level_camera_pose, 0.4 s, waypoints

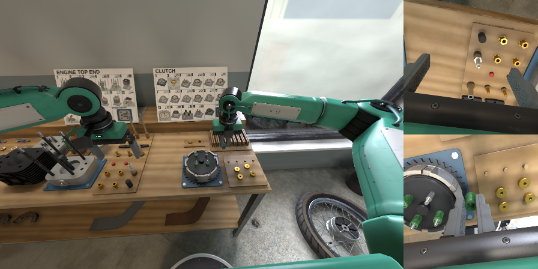R 99 417 419, 1 100 0, 100 -1 5, 15. L -275 345 295, 0 100 1, -100 0 -5, 110. Base. Camera 546, 0 65 76, 100 0 0
R525604355501600500600499505015 L431586324500600501400500495110 B500500500

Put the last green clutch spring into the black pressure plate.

R506606353500600500600500504008
